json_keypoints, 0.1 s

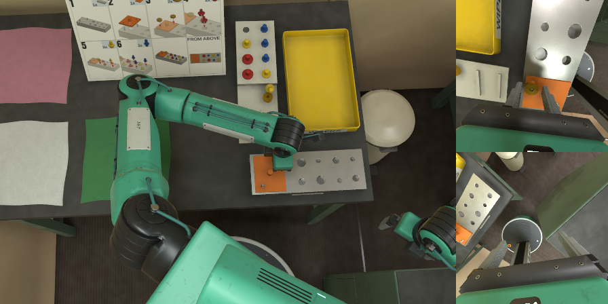R 398 -215 1094, 0 0 -100, 0 -100 0, 110. L 438 144 924, -1 0 -100, -81 -59 1, 42. Base. Camera 88 72 2221, 21 15 -97, 57 -82 0
{"right": {"points": [398.5, -215.4, 1214.2, 398.2, -150.4, 1094.2, 398.2, -280.4, 1094.2]}, "left": {"points": [439.6, 144.0, 1044.4, 412.8, 125.6, 924.8, 463.0, 162.6, 924.1]}, "base": [0.0, 0.0, 0.000]}

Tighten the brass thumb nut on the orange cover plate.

{"right": {"points": [398.3, -215.5, 1214.2, 398.2, -150.4, 1094.2, 398.2, -280.4, 1094.2]}, "left": {"points": [439.2, 143.8, 1044.7, 415.5, 127.9, 924.8, 460.9, 161.2, 924.6]}, "base": [0.1, 0.1, 0.000]}
